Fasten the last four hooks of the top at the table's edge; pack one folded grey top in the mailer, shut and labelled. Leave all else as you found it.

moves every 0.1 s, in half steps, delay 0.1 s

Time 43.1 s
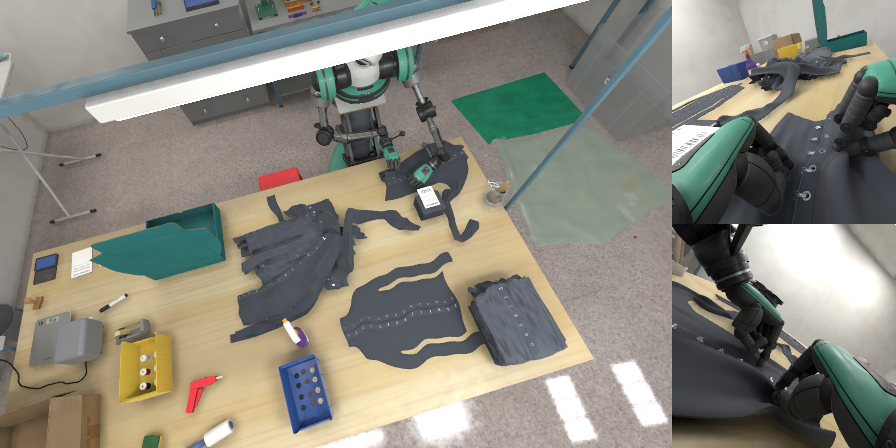C564 R556858497515581443520441422000t515537625i517552626m506545563r490543556l478542551e460846559 L570861483450587503557530576000t521456580i517452624m506457575r490460566l478461560e602835581

R501500512 Li500501500
hold
hold
hold
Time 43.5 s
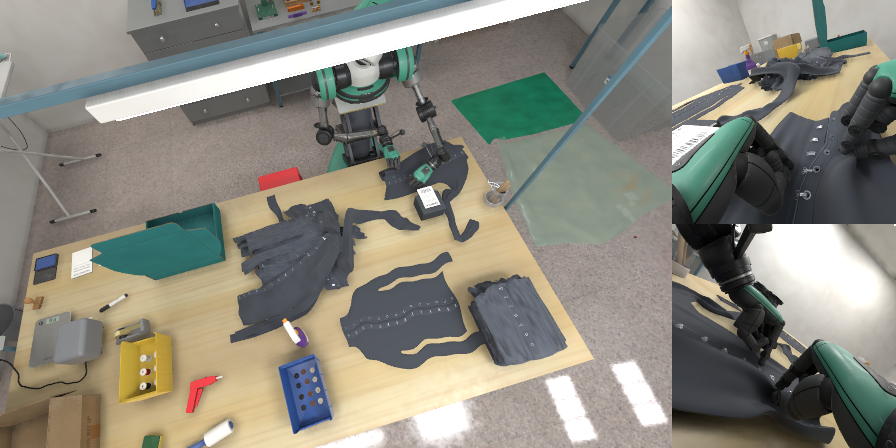C564 R556858499515581443520441422000t515537625i517552626m506545563r490543556l478542551e460846560 L570861483450587503557530576000t521456580i517453624m506457575r490460566l478461560e602835581

Li500499500
R500494498498500500500
R501484494496500499500
R501478487493500498500
R503482479491500498500
R505490472491502498500
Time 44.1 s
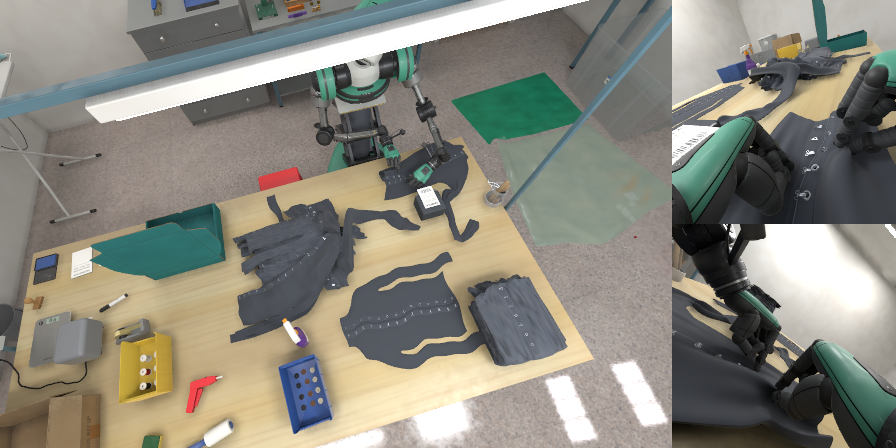C564 R556855498516579441520439424000t515537625i517552626m506545563r490543556l478542551e460846559 L570861483450587503557530576000t521456580i518454624m506457575r490460566l478461560e602835581

R507496469491506498500e513492485 Li499497501
R507502471493510498500
R506508474493512498500
R504514481496512499500 Li499497501
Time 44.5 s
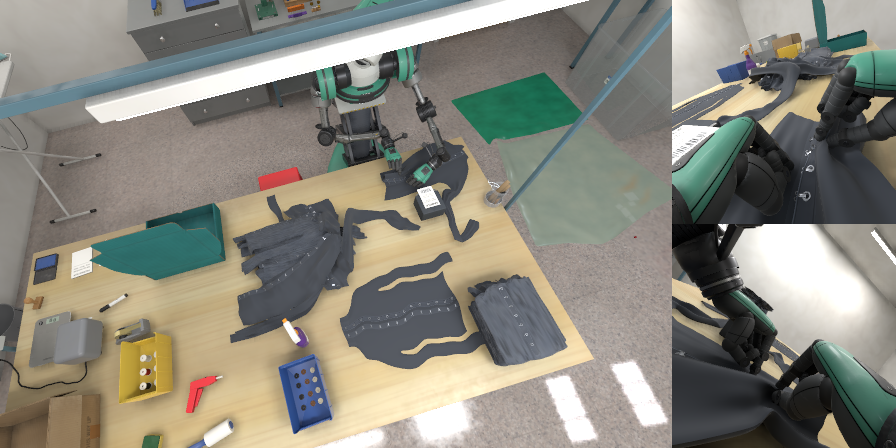C564 R557855491514575436516434426000t515537625i517552626m506545563r490543556l478542551e462845556 L570861483450587503557530576000t521456580i517453624m506457575r490460566l478461560e602835581

R502514489498510499500 Li499497501
R501512496 Li499497501
R500508498500502500500
hold
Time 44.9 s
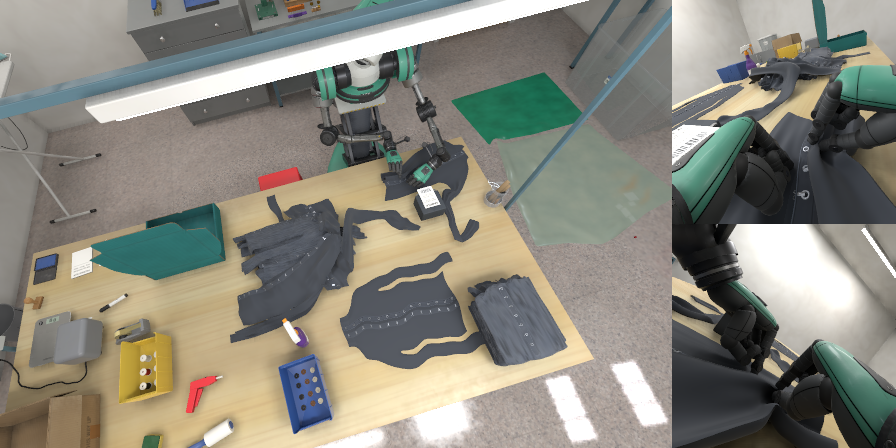C564 R557858489511574434511433427000t515537625i517552626m506545563r490543556l478542551e466845557 L570861483450587503557530576000t521456580i517452625m506457575r490460566l478461560e602835581

Ri509460474
hold
hold
L498498500506500499500
L498488500511498495500
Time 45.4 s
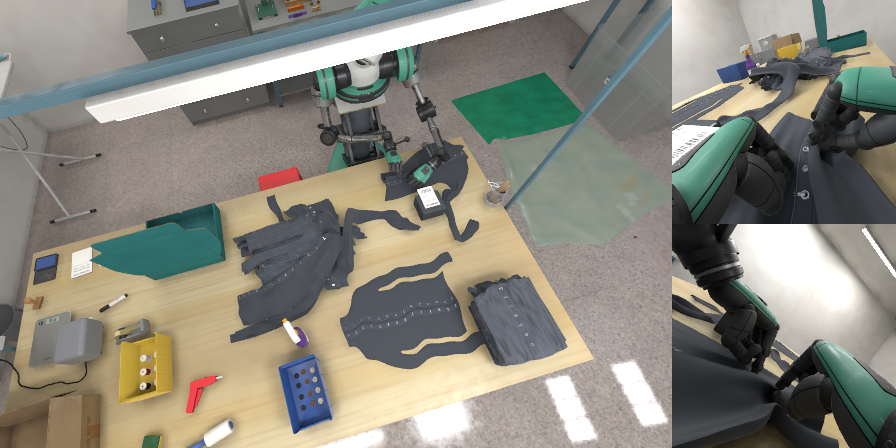C564 R557858489511574434511433427000t515537625i517552626m506545563r490543556l478542551e466845557 L570861483450587503557530577000t521456580i517452625m506457575r490460566l478461560e602835581

L496484499519496493500
L494486499526494489500
L494492499532494488500i500501500
L494494499532494488500i500502499
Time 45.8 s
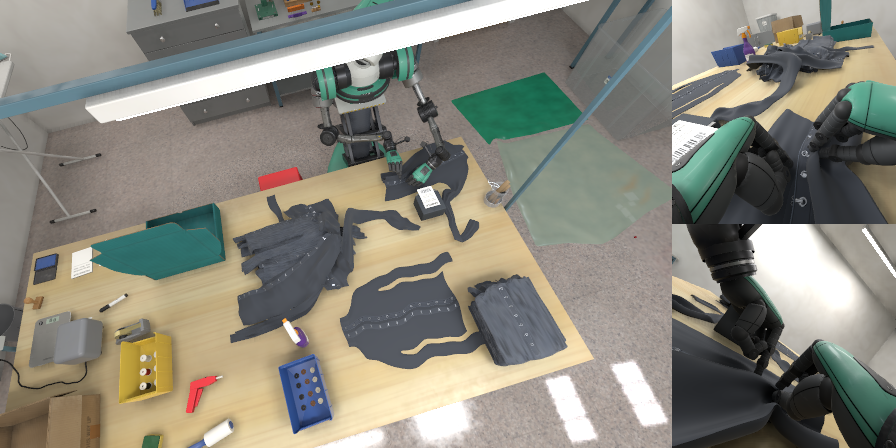C564 R557858489510574434511433426000t515537625i517552626m506545563r490543556l478542551e466845557 L569859484455588514556515581000t521456580i517450625m506457575r490460566l478461560e603832578

L494494499532496488500
L494494499532496488500
L496494499522496490500i500501500
L496496501511498495500i500502500
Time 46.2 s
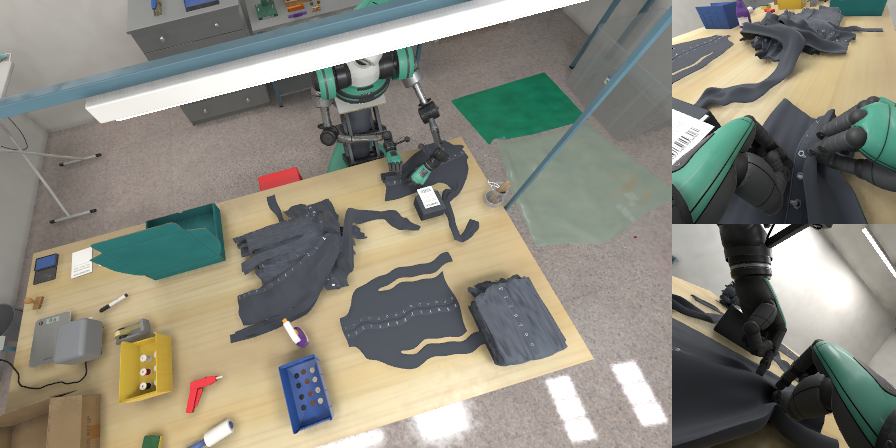C564 R557858489510574434511433426000t515537625i517552626m506545563r490543556l478542551e466845557 L568858484461586532553492584000t521456580i517452624m506457575r490460566l478461560e603827571

Li500501500
Li500499500
hold
hold
hold
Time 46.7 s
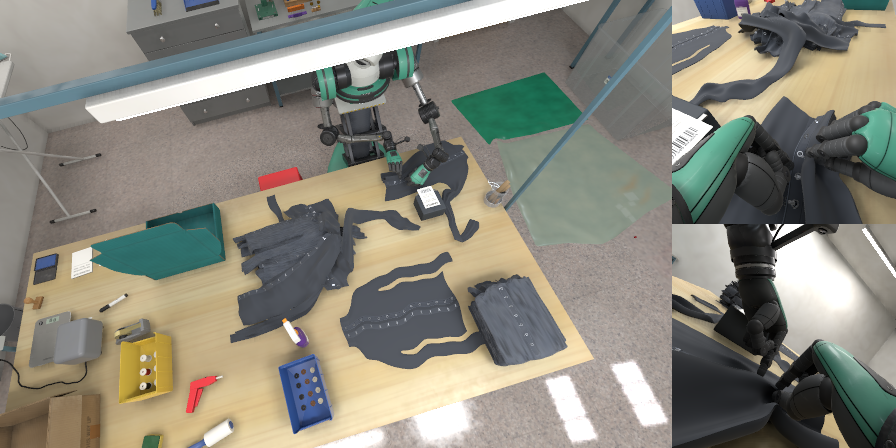C564 R557858489511574434511433426000t515537625i517552626m506545563r490543556l478542551e466845557 L568857484462586534553490584000t521456580i518454624m506457575r490460566l478461560e603826570

L500502500i500498501
hold
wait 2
L500500508
R502500500 L501502514
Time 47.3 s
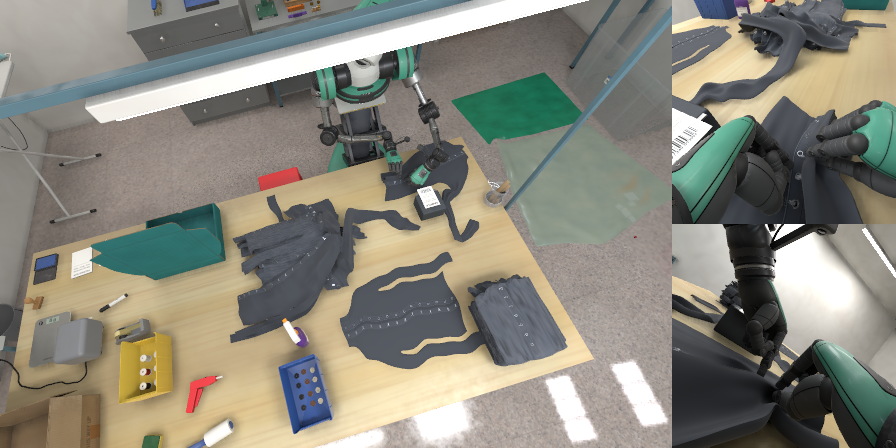C564 R557858489511574434511433426000t515537625i517552626m506545563r490543556l478542551e466845557 L568858484462586534553490584000t521456580i518452625m506457575r490460566l478461560e603826570

L504508516
L503510512
L502512508
L500512502
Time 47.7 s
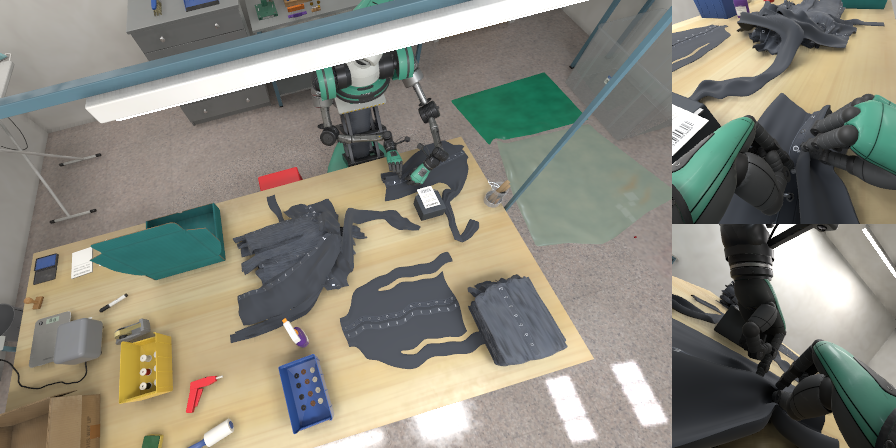C564 R558858489510574434511433426000t515537625i517552626m506545563r490543556l478542551e466845557 L569859487462586534553490584000t521456580i518452625m506457575r490460566l478461560e604828572

R501500498 L500510500
L500510500
L500512500i499499500
L500514502
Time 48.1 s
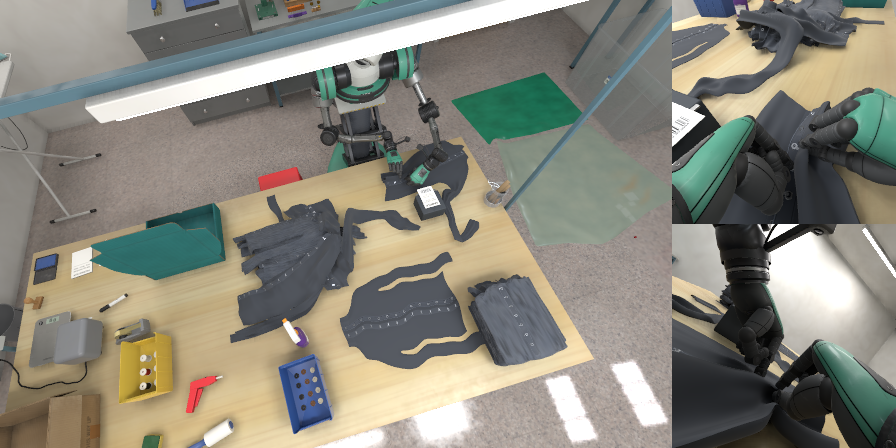C564 R558858489511574434511433426000t515537625i517552626m506545563r490543556l478542551e466845557 L569861487462586534553490584000t521456580i518453624m506457575r490460566l478461560e604828573

L502514501
hold
hold
Li499497501
hold
Li499496501
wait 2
Li498493502
R501500498 Li498492502
Li499494502
hold
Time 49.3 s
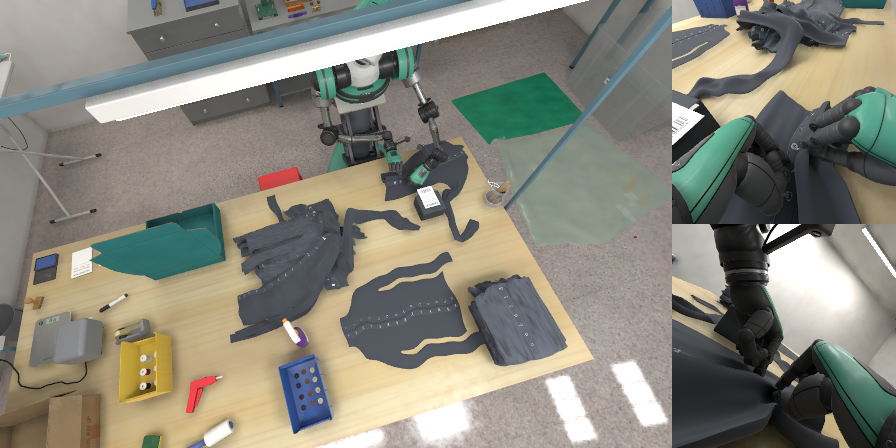C564 R558858489511574434511433427000t515537625i517552626m506545563r490543556l478542551e466845557 L568861487462586533553491584000t521456580i518455624m506457575r490460566l478461560e604828573

R501502498 Li498494502
Li498493502
Li498492502
L501508504
L501500506
L500494502498502500500i498492502
L499490496493506504500i498491502
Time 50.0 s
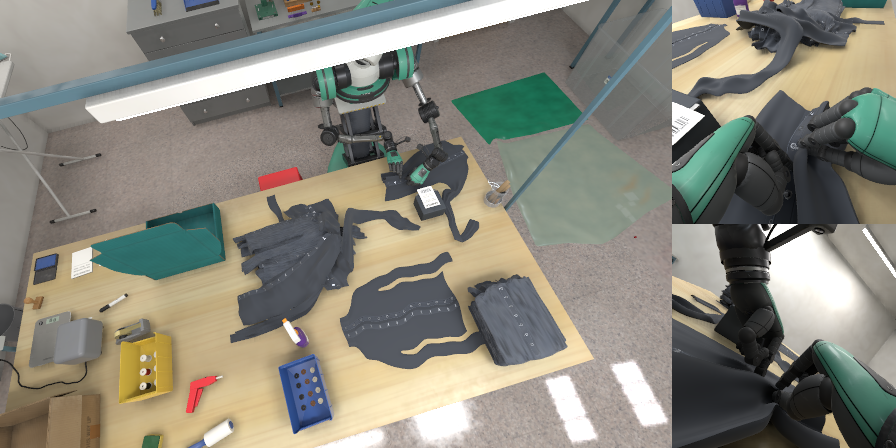C564 R558858489511574434511433426000t515537625i517552626m506545563r490543556l478542551e466845557 L569861488462586534553490584000t521456580i517452624m506457575r490460566l478461560e604828573

L499488488483510506500
L502492481477514508500i498494501
L504498481472512511500i499500500
L503506485470508513500i500502499
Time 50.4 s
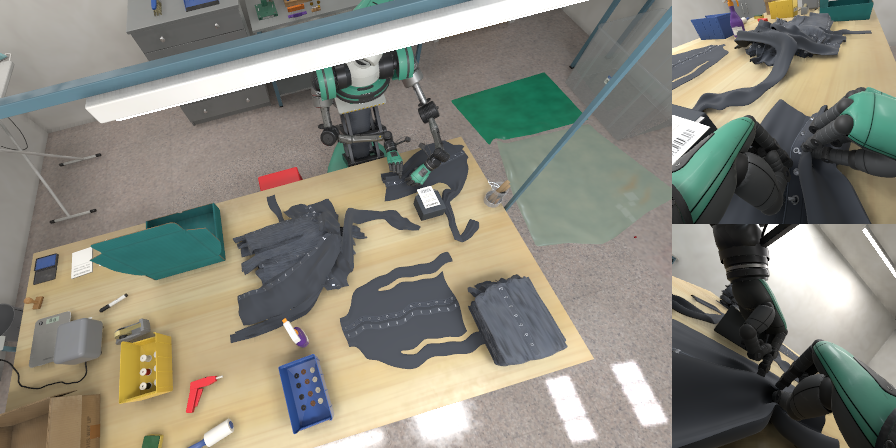C564 R558858489511574434511433426000t515537625i517552626m506545563r490543556l478542551e466845557 L569859485461588528558500581000t521456580i517449625m506457575r490460566l478461560e604828573

L502510493472502513500i500502499
L502512500476498510500
L500512502480496509500i500501500
L500512502482496509500
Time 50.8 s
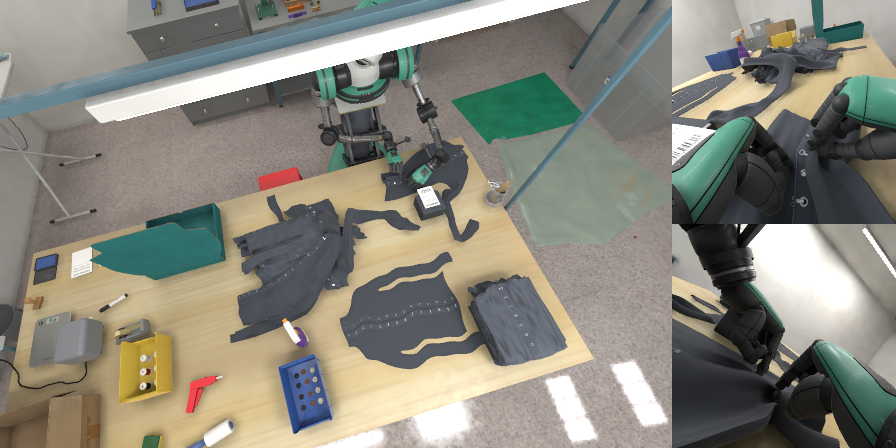C564 R558858489511574434511433426000t515537625i517552626m506545563r490543556l478542551e466845557 L569861483454588511559522577000t521456580i517452624m506457575r490460566l478461560e602832576

L500510502487496505500
hold
Li500498501
hold
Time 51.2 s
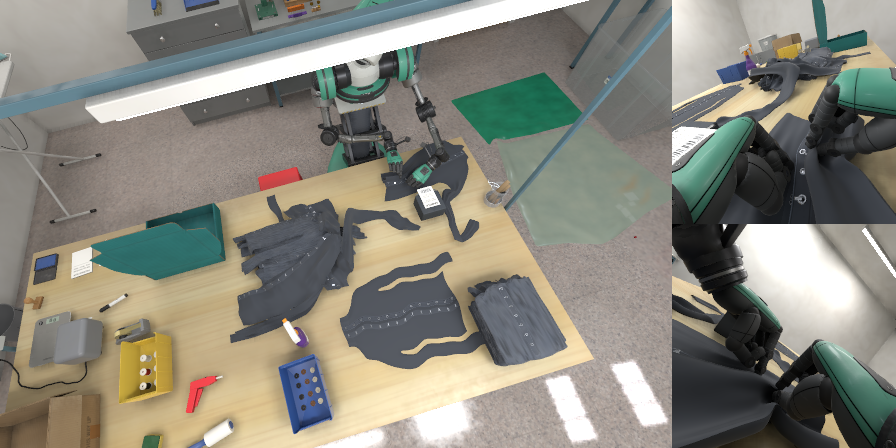C564 R558858489511574434511433427000t515537625i517552626m506545563r490543556l478542551e466845557 L569861483450587502557530576000t521456580i518454624m506457575r490460566l478461560e602835580

hold
R500500502509498502500 Li499497501
R498500507517494504500
R498500509524492504500
R496500507526492506500 Li499497501
R498500509526492506500
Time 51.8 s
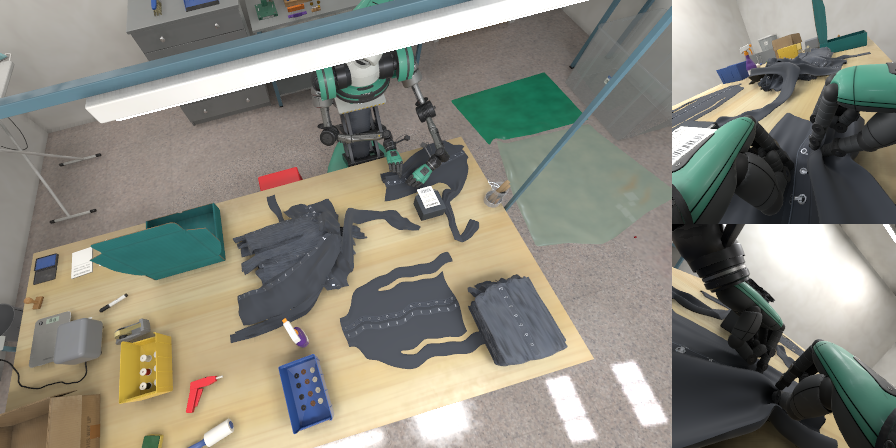C564 R558858490511581442515441421000t515537625i517552626m506545563r490543556l478542551e466845557 L569861483450587503557530576000t521456580i517453624m506457575r490460566l478461560e602835580

R498500509524492506500 Li499496501
R498502509524492506500
R498502509524494504500
R499502504515496503500 Li499495501
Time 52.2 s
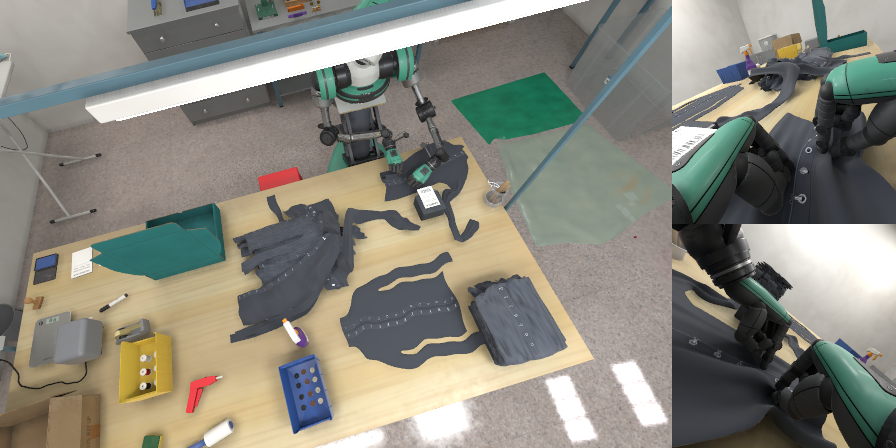C564 R557859493510590457521456413000t515537625i517552626m506545563r490543556l478542551e466844557 L569861483450587503557530576000t521456580i517453624m506457575r490460566l478461560e602835580

R500500502
hold
Li499494502
hold
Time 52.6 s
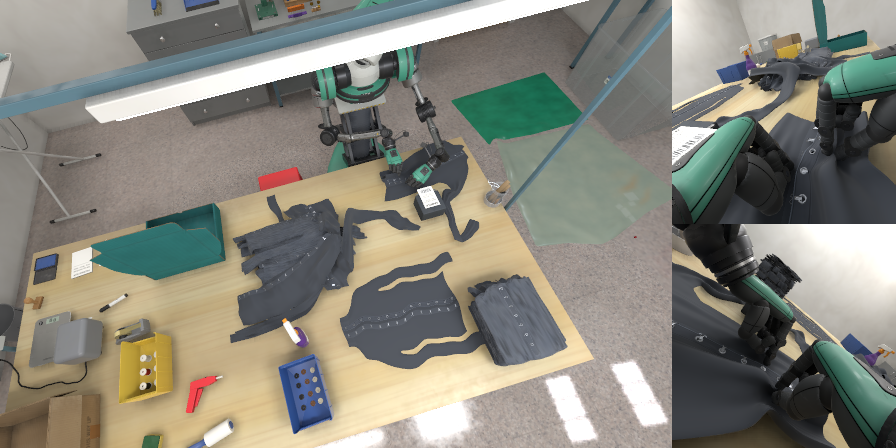C564 R557859494510593463523462410000t515537625i517552626m506545563r490543556l478542551e466844556 L569861483450587503557530576000t521456580i517454624m506457575r490460566l478461560e602835580

R500502502502500501500
R499502504
R500502508504500501500
R500502508504500501500e501498496
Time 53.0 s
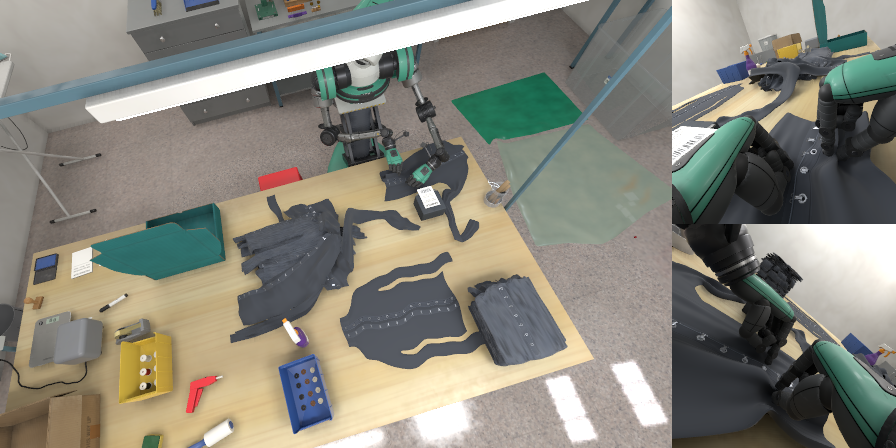C564 R557859495509593464524463410000t515537625i517552626m506545563r490543556l478542551e467844556 L569861483450587503557530576000t521456580i517452625m506457575r490460566l478461560e602835580

R500500508504500501500
hold
hold
Li499496501
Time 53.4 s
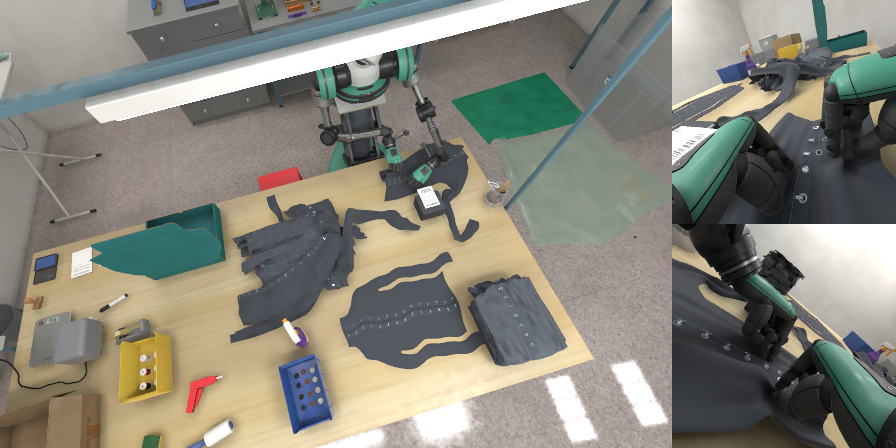C564 R557859496509594466524465409000t515537625i517552626m506545563r490543556l478542551e467844556 L569861483450587503557530576000t521456580i517452625m506457575r490460566l478461560e602835580

hold
hold
R501502504
R502502508 Li499497501
R501502512 Li499498501
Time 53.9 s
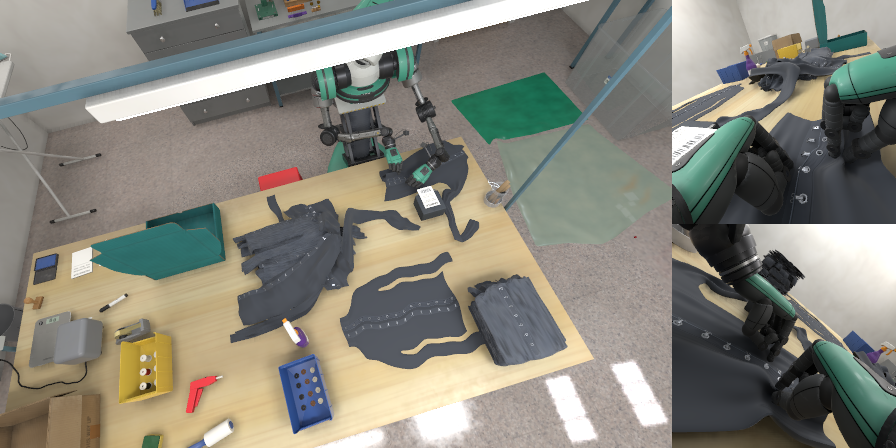C564 R557859496509594466524465409000t515537625i517552626m506545563r490543556l478542551e467844556 L569861483450587503557530576000t521456580i517451625m506457575r490460566l478461560e602835580

R500500510
Li499497501
R500500502
hold
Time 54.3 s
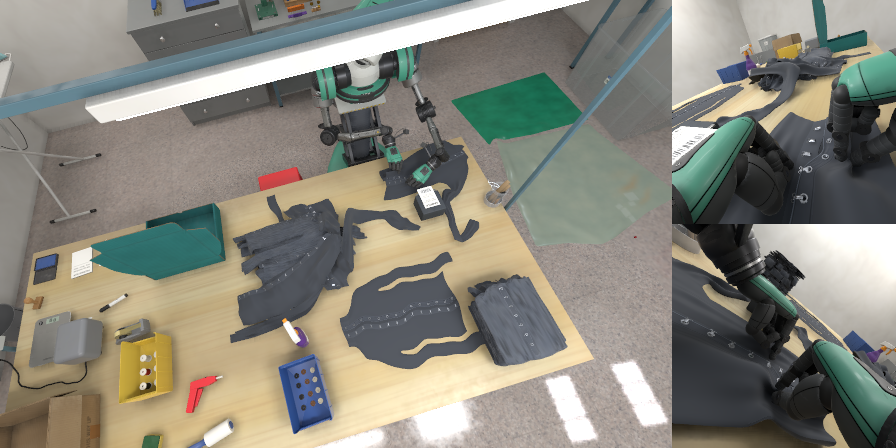C564 R557859498509594466524465409000t515537625i517552626m506545563r490543556l478542551e467845557 L569861483450587503557530576000t521456580i517452625m506457575r490460566l478461560e602835580

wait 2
R500498498496500499500 L497496497504500499500
R499496496489500497500 L495486495510498498500
R499494494486500495500 L489484490519496493500
R499492494485500496500 L485488489526496489500i500501500
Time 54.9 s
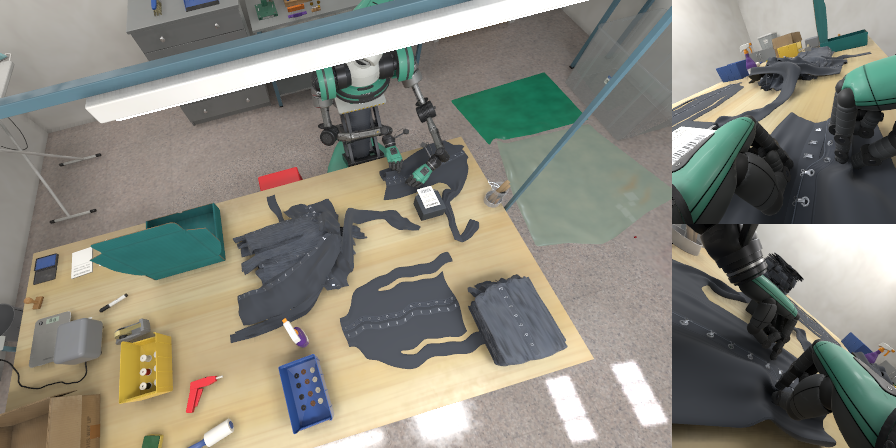C564 R557859498509593465524464410000t515537625i517552626m506545563r490543556l478542551e466845557 L569861482451587504557529577000t521456580i517451625m506457575r490460566l478461560e602834579

R499492496485500496500 L485492487528496489500i500503499
R499494496483500496500 L485496487530496489500
R499496496483500496500 L485496487530494489500
R499496496485500496500 L485498487528494489500i500501500
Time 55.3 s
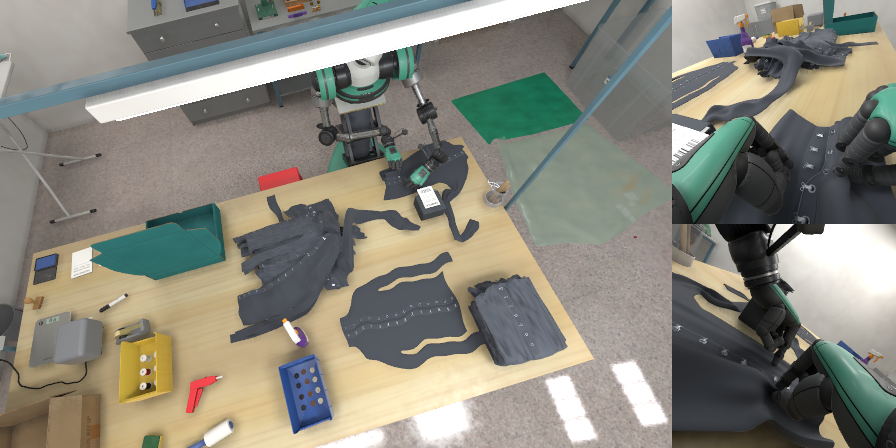C564 R557857497512588454522452415000t515537625i517552626m506545563r490543556l478542551e464845558 L566859480457588520556509583000t521456580i517451625m506457575r490460566l478461560e601829572

R499496496485500496500 L485506489522496490500
R499494496486500495500 L485512491517498492500
R500498498491500498500 L488510495509498496500
hold
